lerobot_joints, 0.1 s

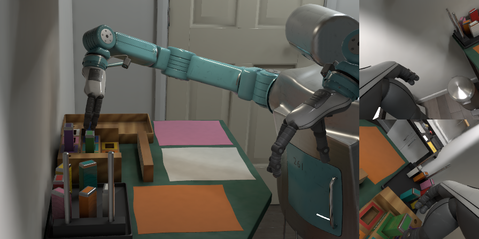R joints 115 64 -77 77 113 -81 -56, 602 -377 953, 15 -7 -99, 37 93 -1, 47, tips 15 16 125, 21 77 126, 4 77 125. L joints 148 62 -80 134 100 -98 73, 418 221 1043, 0 0 -100, -100 0 0, 96, tips 15 12 123, 21 -106 124, 4 -106 125. Torso joints 134. Base. Camera 1034 893 1416, -45 -83 -32, -88 47 4
{"right_j1.pos": 114.8, "right_j2.pos": 63.6, "right_j3.pos": -76.9, "right_j4.pos": 76.7, "right_j5.pos": 113.1, "right_j6.pos": -80.9, "right_j7.pos": -55.6, "right_grip.pos": 48, "right_thumb_x.pos": 15.2, "right_thumb_y.pos": 15.9, "right_thumb_z.pos": 124.9, "right_index_x.pos": 21.4, "right_index_y.pos": 77.5, "right_index_z.pos": 125.6, "right_middle_x.pos": 4.2, "right_middle_y.pos": 77.3, "right_middle_z.pos": 125.5, "left_j1.pos": 147.5, "left_j2.pos": 61.5, "left_j3.pos": -80.2, "left_j4.pos": 134.2, "left_j5.pos": 99.6, "left_j6.pos": -97.8, "left_j7.pos": 73.4, "left_grip.pos": 100, "left_thumb_x.pos": 15.2, "left_thumb_y.pos": 12.0, "left_thumb_z.pos": 123.1, "left_index_x.pos": 21.2, "left_index_y.pos": -105.7, "left_index_z.pos": 124.2, "left_middle_x.pos": 4.1, "left_middle_y.pos": -106.2, "left_middle_z.pos": 125.3, "t1.pos": 133.8, "forward.pos": 0.0, "left.pos": 0.0, "turn_left.pos": 0.0}

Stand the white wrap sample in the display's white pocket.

{"right_j1.pos": 114.7, "right_j2.pos": 63.1, "right_j3.pos": -76.8, "right_j4.pos": 77.2, "right_j5.pos": 112.8, "right_j6.pos": -80.5, "right_j7.pos": -54.8, "right_grip.pos": 48, "right_thumb_x.pos": 15.3, "right_thumb_y.pos": 16.9, "right_thumb_z.pos": 124.9, "right_index_x.pos": 21.4, "right_index_y.pos": 76.5, "right_index_z.pos": 125.6, "right_middle_x.pos": 4.3, "right_middle_y.pos": 77.5, "right_middle_z.pos": 125.4, "left_j1.pos": 147.5, "left_j2.pos": 61.6, "left_j3.pos": -80.2, "left_j4.pos": 134.2, "left_j5.pos": 99.6, "left_j6.pos": -97.8, "left_j7.pos": 73.4, "left_grip.pos": 100, "left_thumb_x.pos": 15.2, "left_thumb_y.pos": 12.0, "left_thumb_z.pos": 123.1, "left_index_x.pos": 21.2, "left_index_y.pos": -105.7, "left_index_z.pos": 124.2, "left_middle_x.pos": 4.1, "left_middle_y.pos": -106.2, "left_middle_z.pos": 125.3, "t1.pos": 133.8, "forward.pos": 0.0, "left.pos": 0.0, "turn_left.pos": 0.0}
